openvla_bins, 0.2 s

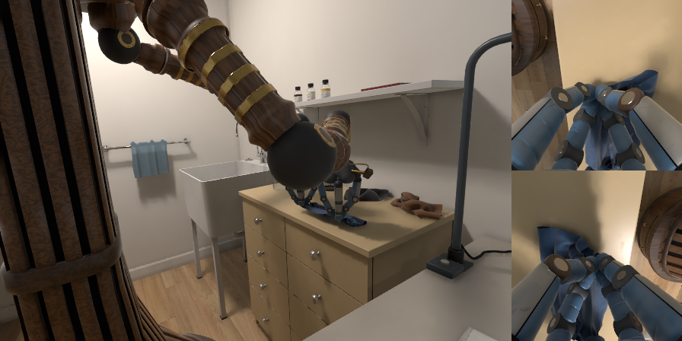R 264 135 822, 7 98 18, -96 2 27, 0, tips 0 -8 178, 10 0 184, 1 11 182, -13 -2 181. L 174 112 980, 7 98 18, 26 -19 95, 0, tips 0 8 181, 10 -2 181, -2 -9 183, -14 -2 181. Base. Camera 494, -7 -98 -18

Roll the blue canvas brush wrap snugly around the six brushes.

128 128 128 128 128 128 0 128 128 128 128 128 128 128 128 128 128 128 128 128 127 128 128 128 128 0 128 128 128 128 128 128 128 128 128 128 128 128 128 128 128
